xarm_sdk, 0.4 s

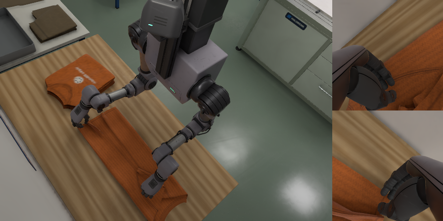R 379 -247 55, -13 0 -99, 99 0 -13, 12, tips 15 33 124, 22 60 125, 5 61 125, -12 61 122, -31 62 109. L 316 249 59, -13 0 -99, -99 0 13, 8, tips 15 -37 123, 21 -59 125, 5 -60 125, -12 -61 122, -31 -62 110. Base. Camera 649 446 1362, -45 -31 -84, -75 65 16
right.set_servo_cartesian([379.1, -247.1, 55.1, -172.3, -0.1, 90.1])
right.set_gripper_position(109)
right.move_thumb(15.3, 33.1, 124.1)
right.move_index(21.6, 59.8, 125.2)
right.move_middle(5.0, 61.0, 124.8)
right.move_ring(-12.0, 60.7, 121.8)
right.move_little(-31.2, 62.2, 109.1)
left.set_servo_cartesian([315.7, 248.7, 59.2, 172.3, -0.2, -89.9])
left.set_gripper_position(68)
left.move_thumb(15.1, -36.6, 123.3)
left.move_index(21.5, -58.6, 124.9)
left.move_middle(5.0, -60.1, 125.1)
left.move_ring(-12.0, -61.0, 122.0)
left.move_little(-31.1, -61.6, 109.5)
base.move(0.0, 0.0, 0.0)

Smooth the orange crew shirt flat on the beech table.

right.set_servo_cartesian([384.1, -244.8, 45.7, -170.9, 0.0, 90.1])
right.set_gripper_position(0)
right.move_thumb(15.8, 46.5, 120.4)
right.move_index(21.3, 53.3, 122.8)
right.move_middle(5.0, 57.9, 123.4)
right.move_ring(-12.3, 60.6, 121.8)
right.move_little(-30.6, 62.1, 109.1)
left.set_servo_cartesian([326.6, 248.1, 48.2, 171.0, 0.0, -89.9])
left.set_gripper_position(104)
left.move_thumb(14.6, -33.0, 124.5)
left.move_index(21.4, -60.0, 125.4)
left.move_middle(5.0, -60.4, 125.0)
left.move_ring(-11.5, -61.0, 122.1)
left.move_little(-31.0, -61.6, 109.6)
base.move(-0.1, 0.0, 0.0)
